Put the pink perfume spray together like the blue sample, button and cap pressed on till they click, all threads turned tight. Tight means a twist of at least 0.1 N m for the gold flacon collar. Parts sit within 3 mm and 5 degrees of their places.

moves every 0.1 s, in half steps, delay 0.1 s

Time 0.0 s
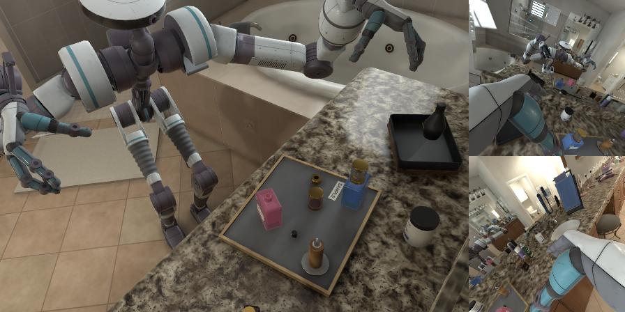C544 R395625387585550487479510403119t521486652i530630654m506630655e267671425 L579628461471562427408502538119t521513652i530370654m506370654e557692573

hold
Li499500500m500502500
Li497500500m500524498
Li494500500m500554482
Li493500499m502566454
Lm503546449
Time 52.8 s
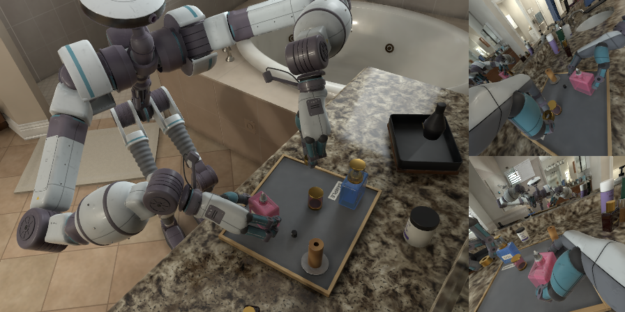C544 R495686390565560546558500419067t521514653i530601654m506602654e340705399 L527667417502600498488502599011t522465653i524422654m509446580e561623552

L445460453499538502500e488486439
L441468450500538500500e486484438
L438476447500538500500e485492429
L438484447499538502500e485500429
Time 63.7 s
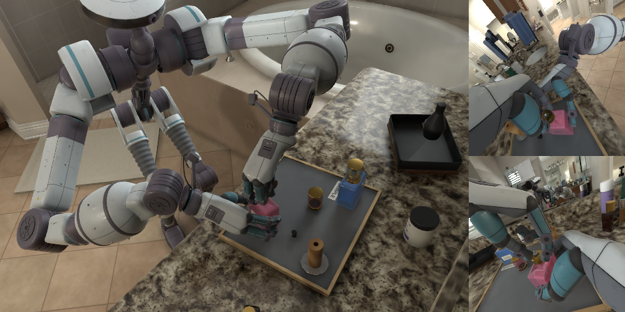C544 R495686390565560546558500418067t522514653i530600655m506601655e340706399 L496671391499600498550502586005t509461653i534426654m509445588e554628517

Lt505481497i498518494
Lt497499500i503501500
Lt496502501i504498500
Lt498504500i503496500
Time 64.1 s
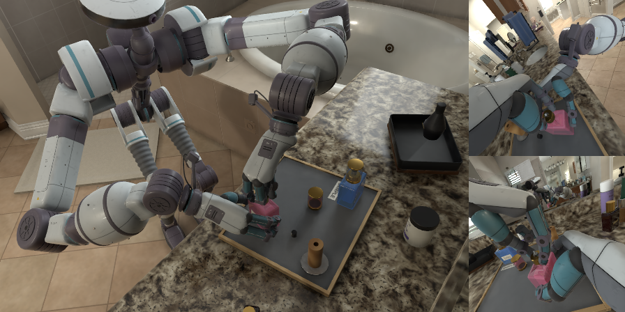C544 R495686390565560546558500418067t522513653i530600655m506601655e340706399 L496671391499600498550502586000t504458652i540430654m509445588e554628517

Lt503506500i498494500
Lt510509500i490491500
Lt516509500i485491500
Lt515506500i486495500
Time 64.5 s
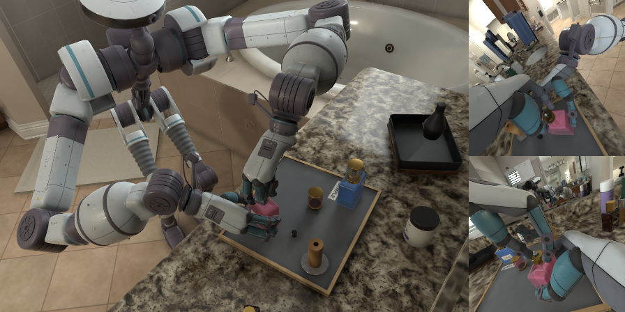C544 R495686390565560546558500419067t522513653i530600655m506601655e340706399 L496671391499600498550502586012t509465653i535421654m509445588e554628517

Lt509498499i492503499
Lt505489498i498512498
Lt503482496i501517496
Lt499483496i502517495
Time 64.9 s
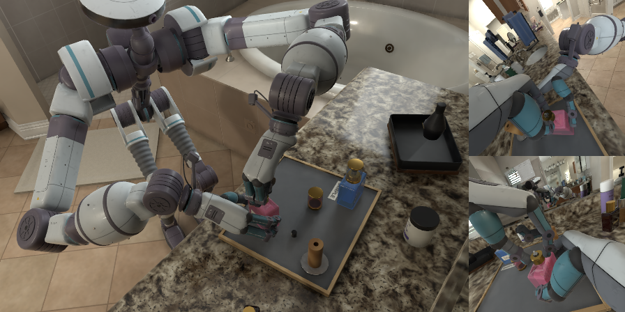C544 R495686390565560546558500419067t522513653i530600655m506601655e340706399 L496671391499600498550502586012t521466652i524422654m509445588e554628517

Lt498483496i503517495
Lt497483496i504517495
Lt498482496i505517495
Lt498481496i505518494
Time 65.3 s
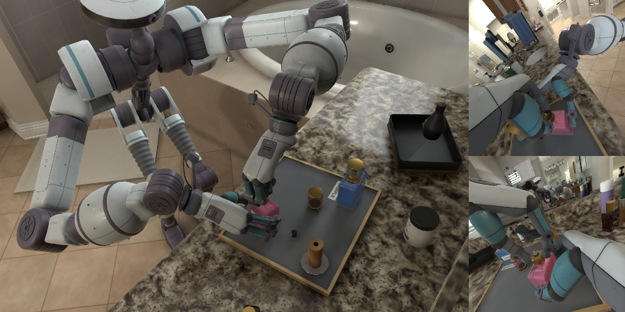C544 R495686390565560546558500419067t522513653i530600655m506601655e340706399 L496671391499600498550502586011t517466653i526423654m509445588e554628517

Lt499479496i504518494
Lt501479497i502518495
Lt503480498i500518495
Lt505481498i498518495
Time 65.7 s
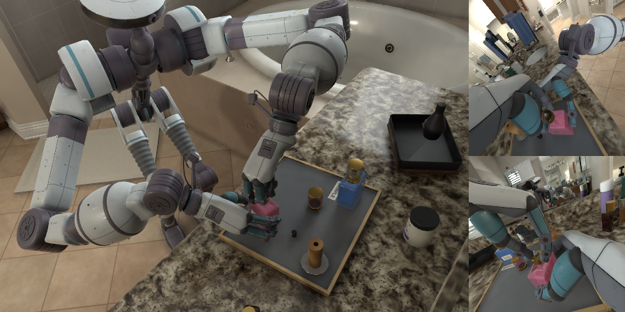C544 R495686390565560546558500418067t522514653i530600655m506601655e340706399 L496671391499600498550502586004t508460652i535428654m509445588e554628517

L501502498t497497500i503502500
Lt496501500i504499500
Lt496502500i504497500
Lt500504500i500495500
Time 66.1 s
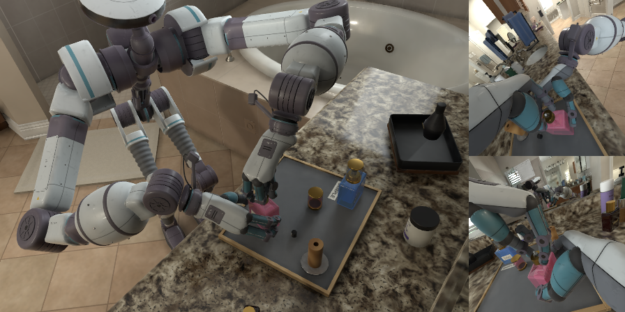C544 R495686390565560546558500419067t522513653i530600655m506601655e340706399 L496671391499600498550502586001t503459653i541429655m509445588e554628517

Lt508508500i494492500
Lt515510500i487491500
Lt517508500i485493500
Lt511502499i489499499
